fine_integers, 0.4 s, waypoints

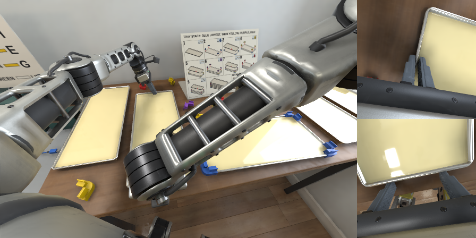R 210 99 902, 16 8 -98, 46 -89 0, 86. L 625 316 906, 9 -34 -94, -89 -46 8, 8. Base. Camera 118 24 1281, 67 21 -71, 29 -96 0
21028,9926,90225,-30008,-7275,-2785,8635,62543,31564,90557,24647,-14773,3750,776,0,0,0

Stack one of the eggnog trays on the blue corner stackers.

22541,10595,90857,-29848,-7149,-3551,8633,61647,30590,90756,24231,-14796,3374,0,-8,1,0
